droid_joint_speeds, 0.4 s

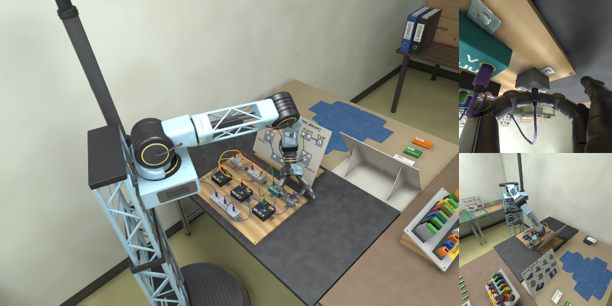R joints 0 91 30 77 108 -74 -92, 638 66 56, -23 -63 -75, 94 -34 0, 6, tips 0 -17 157, 30 94 176, 0 13 159, -30 97 175. Torso joints 847. Camera 100 -960 1393, 17 74 -66, 94 -32 -11

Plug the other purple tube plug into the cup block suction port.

[0.00, -0.02, 0.00, 0.02, 0.00, 0.00, 0.01, 0.69, 0.000, -0.078, 0.018, 0.000, 0.063, -0.041, 0.000, 0.092, 0.025, 0.000, 0.056, -0.037, 0.000]
